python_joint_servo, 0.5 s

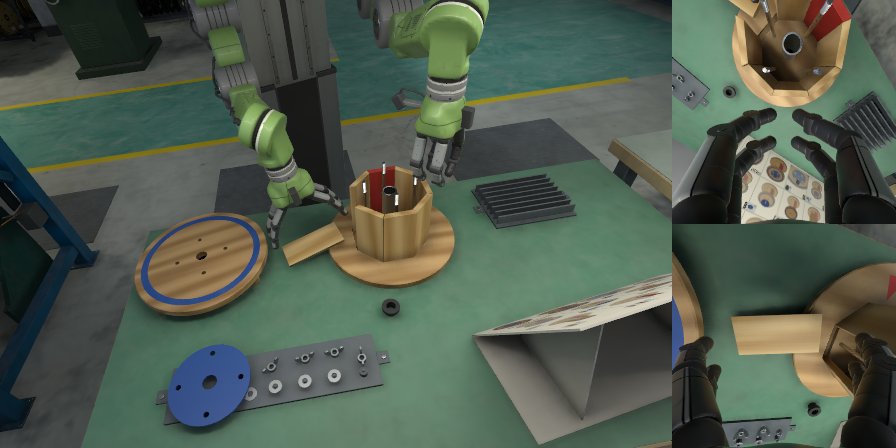R joints 4 -24 49 78 146 126 48, 435 -176 85, 4 18 -98, 6 98 18, 126, tips 18 -84 141, 18 84 140, -18 84 141, -18 -84 141. L joints -17 21 51 39 123 144 79, 589 40 240, 0 -1 -100, -48 88 0, 16, tips 18 16 146, 18 -16 147, -18 -16 146, -18 17 147. Torso joints 805. Base. Camera 1041 -330 660, -68 25 -68, 42 90 -9
right.servo_j([0.069, -0.415, 0.858, 1.353, 2.556, 2.193, 0.833])
right.gripper.move(0.126)
right.move_thumb(0.018, -0.084, 0.141)
right.move_index(0.018, 0.084, 0.140)
right.move_middle(-0.018, 0.084, 0.141)
right.move_ring(-0.018, -0.084, 0.141)
left.servo_j([-0.298, 0.375, 0.887, 0.675, 2.150, 2.518, 1.372])
left.gripper.move(0.016)
left.move_thumb(0.018, 0.016, 0.146)
left.move_index(0.018, -0.016, 0.147)
left.move_middle(-0.018, -0.016, 0.146)
left.move_ring(-0.018, 0.017, 0.147)
torso.move(0.805)
base.move(0.000, 0.000, 0.000)

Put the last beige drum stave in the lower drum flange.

right.servo_j([0.054, -0.368, 0.749, 1.318, 2.619, 2.040, 0.911])
right.move_index(0.018, 0.085, 0.140)
right.move_middle(-0.018, 0.085, 0.141)
right.move_ring(-0.018, -0.084, 0.140)
left.servo_j([-0.298, 0.374, 0.888, 0.675, 2.149, 2.519, 1.372])
left.gripper.move(0.017)
left.move_index(0.018, -0.016, 0.146)
left.move_ring(-0.018, 0.016, 0.146)
